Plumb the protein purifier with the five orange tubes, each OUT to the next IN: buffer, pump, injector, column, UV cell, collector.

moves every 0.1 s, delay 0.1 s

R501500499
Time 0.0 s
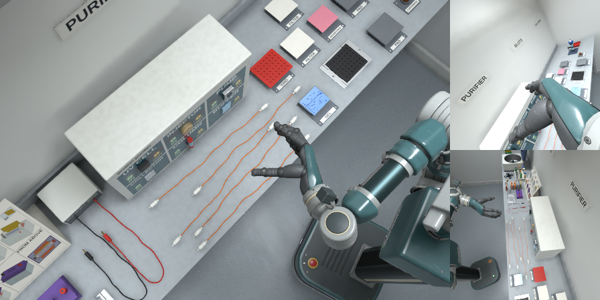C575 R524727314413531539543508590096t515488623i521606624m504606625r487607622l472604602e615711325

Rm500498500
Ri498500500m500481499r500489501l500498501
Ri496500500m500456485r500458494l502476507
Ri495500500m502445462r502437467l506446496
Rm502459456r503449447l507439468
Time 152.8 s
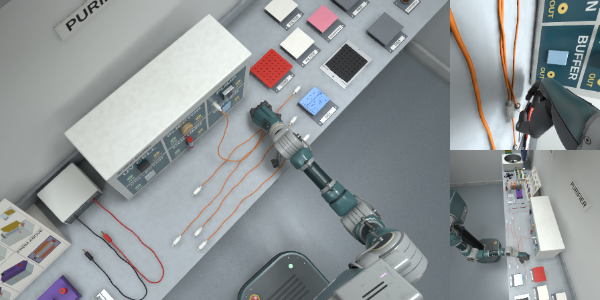C575 R539862390527564572407499536014t517526606i517568608m506543575r490540566l478539560e605836289

hold
hold
R501499499500497500500
R501500499500494500500
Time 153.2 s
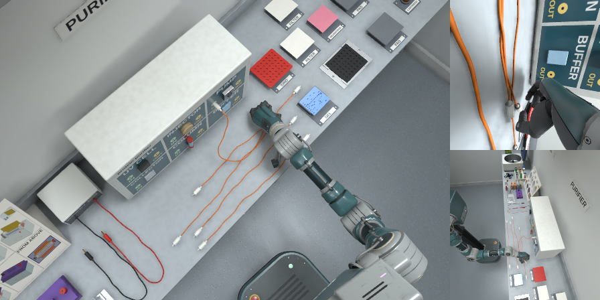C575 R539862390526564572406499534014t517526606i517568608m506543575r490540566l478539560e606836289

R502500498500491501500
R502501497500489501500
R502502498500490500500
R501504499500492500500
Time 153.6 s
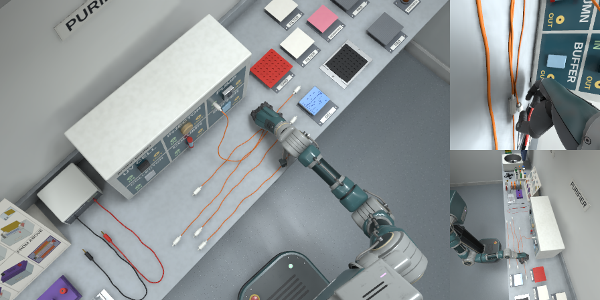C575 R539863390515564575402499521014t517526606i517568608m506543575r490540566l478539560e615832293

R500507499
R500508498e500501499
R499505498e498502498
Re499500500
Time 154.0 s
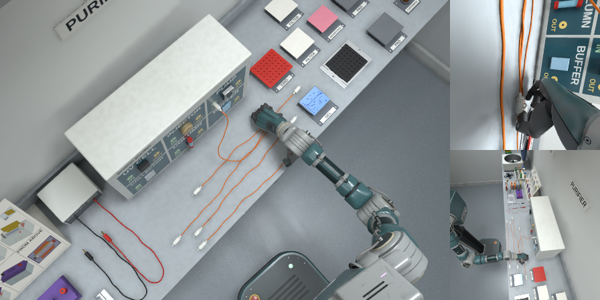C575 R539866390512564576401498517014t517526606i517568608m506543575r490540566l478539560e616832294

hold
hold
Rt501500500
hold
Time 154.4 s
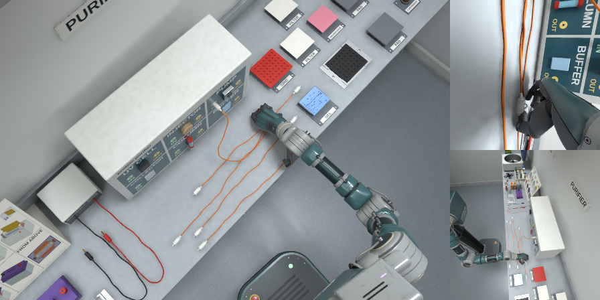C575 R539866390512564576401499517014t517526606i517568608m506543575r490540566l478539560e616832294

hold
Rt501505500i501495500
hold
Ri500495500
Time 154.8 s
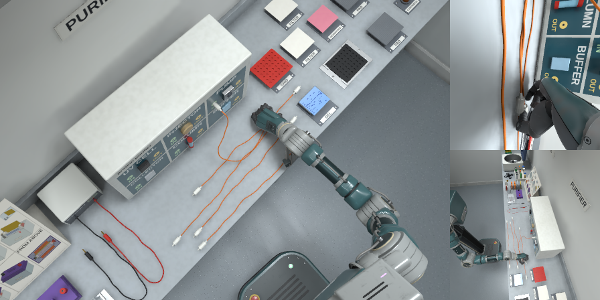C575 R539866390512564576401499517010t517529606i518564608m506543575r490540566l478539560e616832294

Ri500495500
Ri500495500
Rt500502500i500495500
Rt500503500i500495500
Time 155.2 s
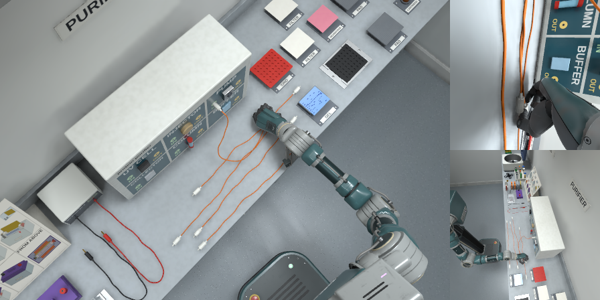C575 R539866390512564576401499517005t517531606i518559608m506543575r490540566l478539560e616832294

Rt501504500i501495500
Rt501502499i501498499m500500499r500500499
Rt501506497i501494496m500500497r500500497l501500498
Rt501510495i501490494l501500497
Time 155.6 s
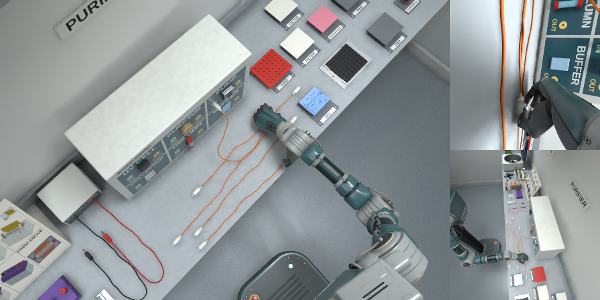C575 R539865390512564576401498517003t517533606i519557608m506543573r490540565l479539560e616832294

Rt501510495i502490494m500500497r500500497
Rm500500497r500500497l501500497
Rm500500497r500500497
Rm500500497r500500497l501500498
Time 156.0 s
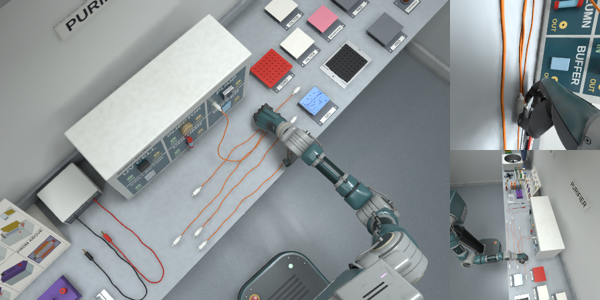C575 R539865390512564576401498517002t517533606i519558608m506543569r490540561l479539556e616832294

Rm500500497r500500497l500500498
hold
Rm500500497r500501497l500500498
hold
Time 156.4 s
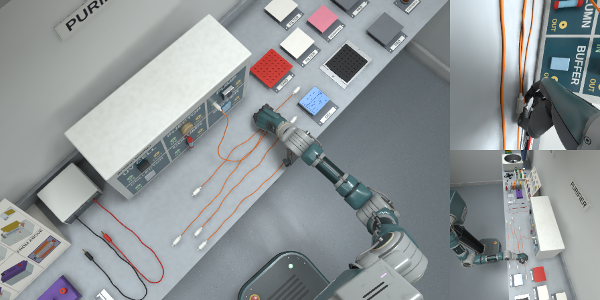C575 R539865390512564576401498517002t517533606i519558608m507543566r490540559l479539553e616832294

hold
Rm500501498r500501499l500501499
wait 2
R500491498500498499500t502516491i502484490m500501500r499502500l500501500
R500481498500495498500t503524485i504477483
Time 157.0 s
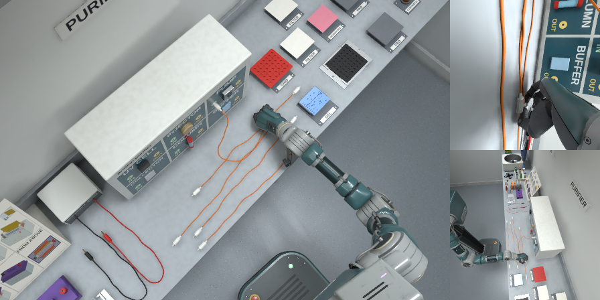C575 R539865390512565575401499516003t517533606i519558608m507544563r490542557l478540552e617831295

R500474499502487497500r499501499l500501499
R501475496502479494500t502520488i503480487m500500499r500501498
R499478491502473492500t502516491i503484490m500501498l500501498
R495482486503471492500t502517490i503484489l500501499e531453537
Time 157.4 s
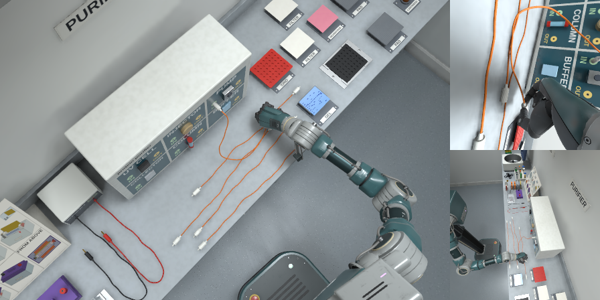C575 R538855389499562578400506494003t518533607i519557609m507545563r490543556l478541551e627823303

R492487482503471492500t502519488i504481487e522456532
R489490479502471491500t503522486i505479485m500499501e512462528
R483492483502470491500t503524483i505477482e497472525
R476494491502472492500t503526481i506476480r500500501
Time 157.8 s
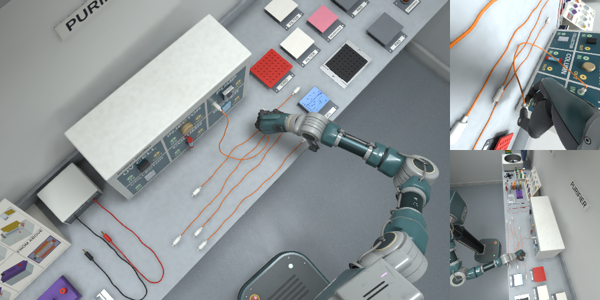C575 R532850381470561574417521449003t518533607i518557609m507545562r490543555l478542550e636803320

R468496508501481495500
R464498522500490497500
R469499524500496499500t503524483i505477481
R479499518t502520486i504480485m500500499r500500499
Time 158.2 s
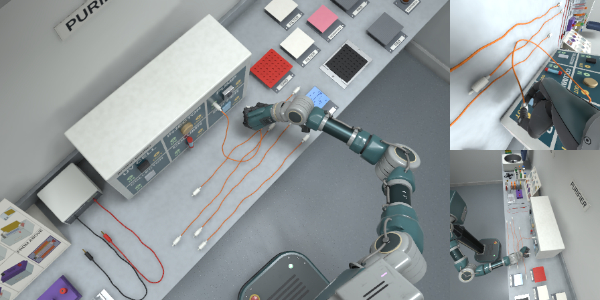C575 R518850388460562567429526434002t518534607i519557609m507545563r490543556l478542550e619804326

R491498509t502520487i504480486
Rt501515490i503484489m500501499
Rt500512492i502487491
hold
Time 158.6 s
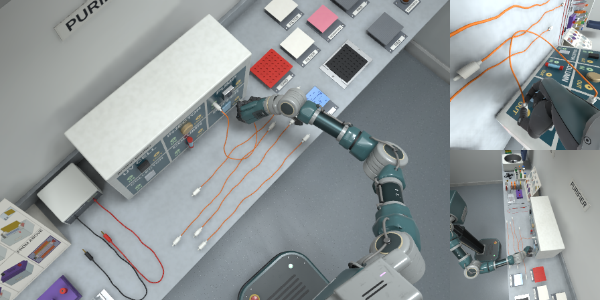C575 R516849390460562568429526434003t518534607i519557609m507546562r490543555l478542550e616804327

Rt501512493m500500501
hold
hold
hold
hold
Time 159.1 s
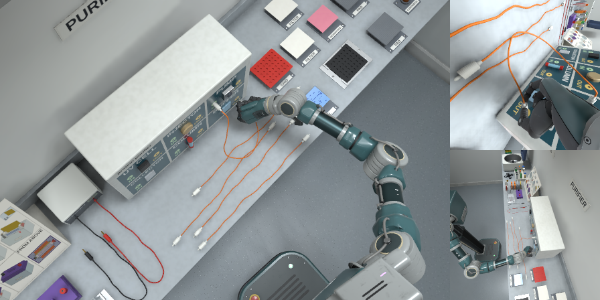C575 R516850390460562568429526434002t517534606i522557609m507546562r490543555l478542550e616804327

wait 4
R498499500500501500500
R496499501500502499500
R495499501500503499500
R496499501
R497499501t503512494l501500501
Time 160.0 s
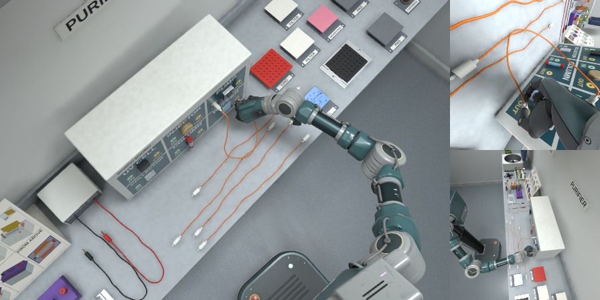C575 R515849391462562569428526436002t517534606i522557609m507546562r490543555l478542550e614804327

R497499501
R498499501
R498499501
Rt503513493i500485490
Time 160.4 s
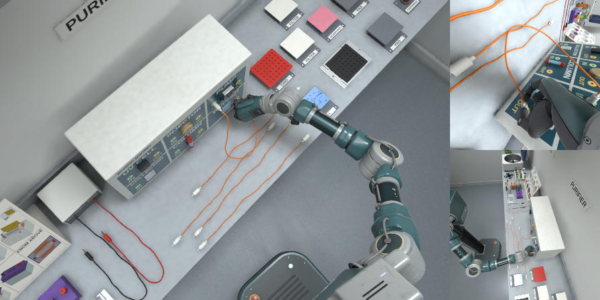C575 R513850392463562569427527436002t518534606i522557609m507546562r490543555l478542551e612804327

Rt503516491i500483488
Rt504519489i502481487
Rt503521487i504479485
Rt503524484i505478483
